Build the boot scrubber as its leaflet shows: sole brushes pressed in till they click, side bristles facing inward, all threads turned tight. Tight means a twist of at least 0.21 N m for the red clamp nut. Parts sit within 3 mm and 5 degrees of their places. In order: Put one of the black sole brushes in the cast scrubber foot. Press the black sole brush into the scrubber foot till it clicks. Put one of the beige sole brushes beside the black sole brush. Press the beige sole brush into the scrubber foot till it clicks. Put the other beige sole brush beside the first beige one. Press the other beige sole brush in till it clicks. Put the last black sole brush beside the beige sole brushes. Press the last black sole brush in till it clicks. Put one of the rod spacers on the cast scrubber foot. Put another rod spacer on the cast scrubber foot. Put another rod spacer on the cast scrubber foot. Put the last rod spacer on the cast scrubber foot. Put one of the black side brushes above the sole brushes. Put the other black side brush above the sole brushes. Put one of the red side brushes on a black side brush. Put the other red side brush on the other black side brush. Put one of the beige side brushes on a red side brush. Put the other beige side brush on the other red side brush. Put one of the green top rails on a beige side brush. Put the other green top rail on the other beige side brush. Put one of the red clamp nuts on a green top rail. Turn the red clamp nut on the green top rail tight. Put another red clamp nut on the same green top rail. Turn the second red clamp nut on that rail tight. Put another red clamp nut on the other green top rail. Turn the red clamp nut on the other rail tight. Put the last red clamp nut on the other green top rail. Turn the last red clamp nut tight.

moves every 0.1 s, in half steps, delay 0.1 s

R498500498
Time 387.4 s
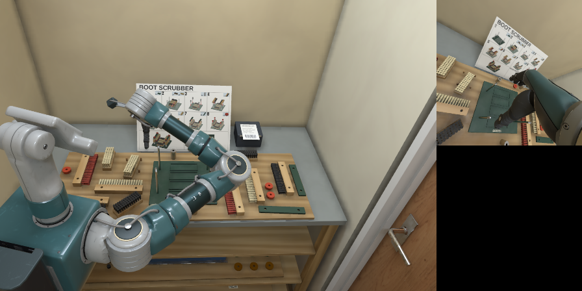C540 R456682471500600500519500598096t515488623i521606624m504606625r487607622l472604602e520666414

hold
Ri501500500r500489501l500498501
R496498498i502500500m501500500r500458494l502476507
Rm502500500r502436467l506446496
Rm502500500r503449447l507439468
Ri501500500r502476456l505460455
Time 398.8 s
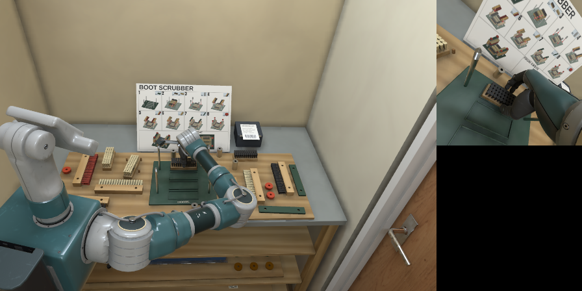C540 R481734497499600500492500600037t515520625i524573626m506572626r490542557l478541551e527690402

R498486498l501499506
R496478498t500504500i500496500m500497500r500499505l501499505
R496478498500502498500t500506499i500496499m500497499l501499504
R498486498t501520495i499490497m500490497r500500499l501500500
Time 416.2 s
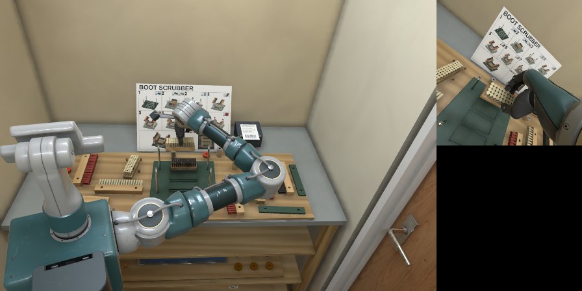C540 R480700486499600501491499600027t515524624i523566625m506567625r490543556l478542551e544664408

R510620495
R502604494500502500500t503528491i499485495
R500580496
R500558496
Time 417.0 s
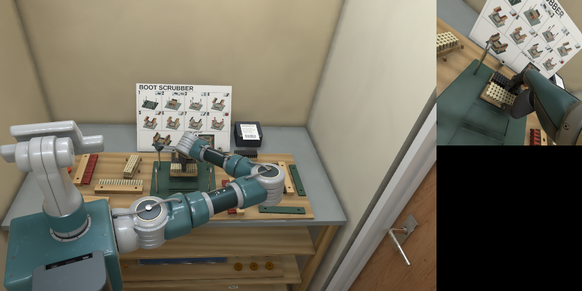C540 R482730485499600501496499600027t515524624i524566625m506567625r490543556l478542551e546668406

hold
R500502496
R500508498t503525493i497487496m499489496
R500512498t503524493
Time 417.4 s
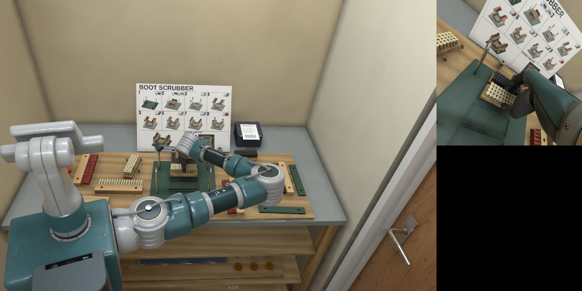C540 R483730485499600501496499600027t515524624i524566625m507567625r490543556l478542551e546668406

R498512498i498487496
R498510496
R498508498
R498506498t503525493i498486496
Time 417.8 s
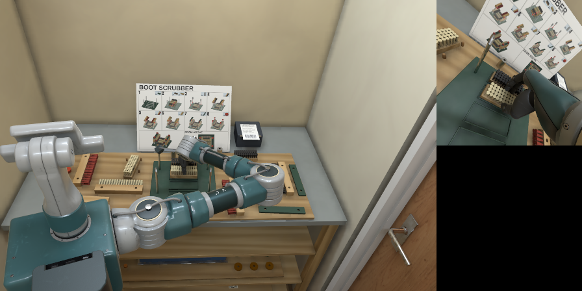C540 R483733485499600501495499600027t515524624i524566625m506567625r490543556l478542551e546669406

R498506498
Rt503526492m500488495
hold
hold
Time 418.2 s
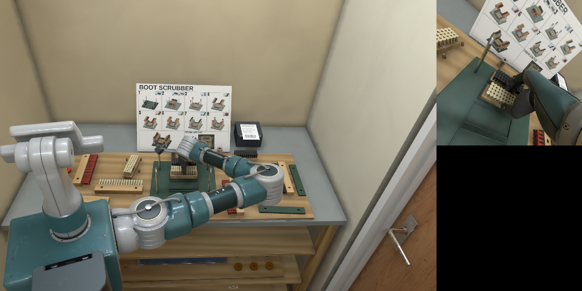C540 R482733485499600501495499600027t515524624i524566626m506567625r490543556l478542551e545669406

R500506496t501513497i499492498m500494498
Rt500499500i500499500m499500500
Ri500501500m500501500
Rt500498500i500502500m500501500
Rt500499500i500502500m500502500
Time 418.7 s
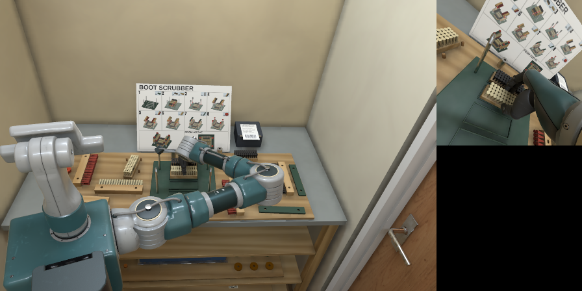C540 R482733485499600501495499600030t514522624i524567626m506568625r490543556l478542551e545669406

Rt500498500i500503500m500503500
Rt500497500i500503500m500504500
Rt500498500m500505501
Rm500505501
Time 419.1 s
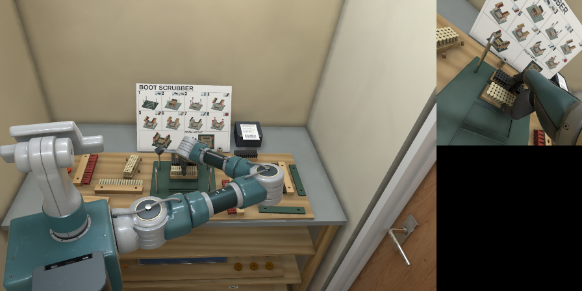C540 R482733485499600501495499600034t514520624i524571626m506569624r490543556l478542551e545669406

Rt500501500m500506501
R500494498
R498482498
R498474498498498500500t501505500i500497500m500498501r500497510l501497509
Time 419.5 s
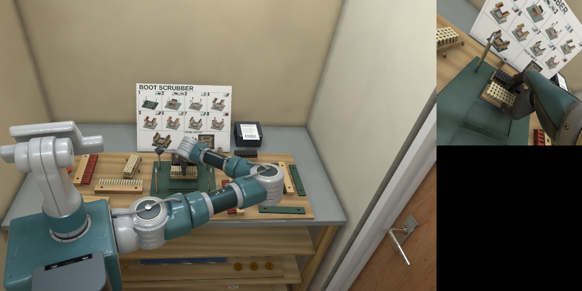C540 R483733485499600501496499600037t514520624i524572626m506573625r490543556l478542551e546669406

R496478494498494498500t501512498i499493499m500494499r500497509l501498508
R496486494t503527492i499485496m500486496r500499505l501499505
Rt500501500i500499500m500498500r500500503l500500502
Ri501504501
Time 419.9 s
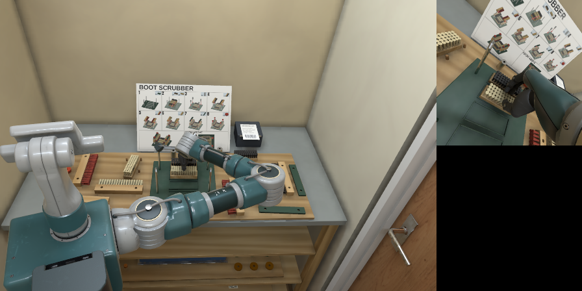C540 R482729485500600500493500600010t516538621i523561624m506564623r490541564l479539558e546668405

Rt499489504i501503502m500502502l500500502
Rt500500502i500496501m500497501
Ri500495500m500496500
Rt500505500m500495500
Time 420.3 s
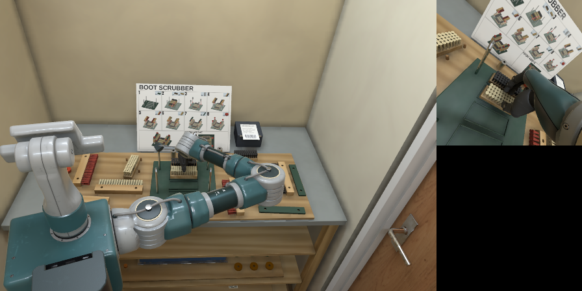C540 R482729485500600500493500600020t515529625i524563626m506565625r490540566l478539560e546668406

Rt500510497i499494498m500496498r500500499l501500499
Rt499502500i500499500m500498500r501500500l501500500
Rr501500500
R498506498r500500501
